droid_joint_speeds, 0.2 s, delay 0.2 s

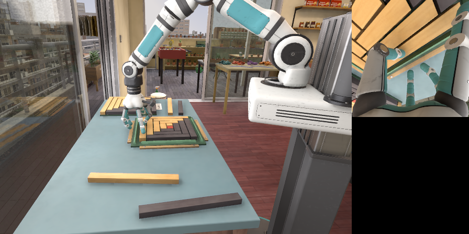R joints -1 50 91 -1 40 -22, 632 7 37, -2 -2 -100, 91 41 -2, 50, tips 0 -32 143, 112 -36 130, 20 27 146, -19 27 146, -108 -35 133. Torso joints 735. Base. Camera 193 819 424, 27 -89 -36, -95 -30 3

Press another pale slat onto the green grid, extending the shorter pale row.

[0.00, 0.00, -0.01, 0.00, 0.00, 0.00, 0.66, 0.000, -0.010, 0.008, 0.000, 0.000, 0.000, 0.000, 0.000, 0.000, 0.000, 0.000, 0.000, 0.003, 0.003, 0.004, -0.001, 0.000, 0.000, 0.00]
